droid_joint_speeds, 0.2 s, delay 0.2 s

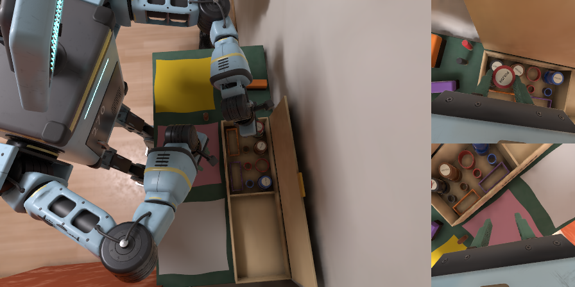R joints 117 20 -114 117 -103 71 -72, 406 -64 152, 25 -4 -97, -14 -99 0, 50. L joints 94 22 -92 91 56 -83 89, 560 102 131, 40 12 -91, 29 -96 0, 43. Torso joints 490. Base. Camera 491 -236 1039, -6 26 -96, 97 23 0

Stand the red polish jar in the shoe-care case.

[-0.01, -0.01, 0.00, 0.00, 0.00, 0.00, 0.00, 0.55, -0.04, -0.63, 0.02, -0.89, 0.02, 0.13, -0.22, 0.73, 0.002, 0.000, 0.000, 0.00]
